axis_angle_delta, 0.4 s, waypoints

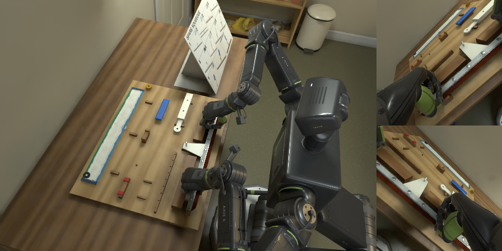R 355 -71 38, 0 1 -100, 99 14 0, 0, tips 17 40 105, 20 51 107, 7 44 67, -10 41 60, -22 40 54. L 354 185 38, -1 1 -100, -99 15 1, 0, tips 17 -40 105, 20 -50 107, 6 -44 67, -10 -42 60, -21 -40 55. Base. Camera 289 621 945, 13 -59 -79, -96 -27 4

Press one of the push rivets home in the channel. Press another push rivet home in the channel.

right position: -0.2 0.0 -1.1; rotation: -0.86 -0.38 0.34 0.1; gripper: 0.0; thumb: 0.1 0.7 -0.3; index: 0.0 -0.7 -0.3; middle: 0.0 0.0 0.1; ring: 0.0 0.0 0.0; little: 0.1 0.0 0.1
left position: -0.2 0.0 -1.2; rotation: -0.72 -0.69 -0.11 0.2; thumb: 0.3 -1.4 -0.8; index: 0.2 1.3 -0.8; middle: 0.0 -0.1 -0.4; ring: 0.0 -0.2 -0.4; little: 0.0 -0.2 -0.4
base: 0.0 0.0 0.0
